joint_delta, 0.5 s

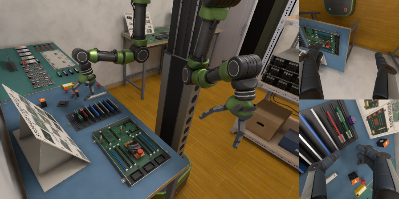R joints 14 -8 110 12 -114 12, 439 -281 102, 45 -5 -89, 80 -43 42, 36, tips 0 -27 145, 12 26 146, -12 26 147. L joints 56 -14 142 -6 -101 -146, 257 430 255, 18 -26 -95, 4 97 -25, 126, tips 0 75 145, 12 -74 147, -12 -74 147. Torso joints 777. Base. Camera 805 569 702, -61 -55 -57, -70 71 7

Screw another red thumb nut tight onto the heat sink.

R611445551225500168499t500501500i500500500m500501500 B500500500
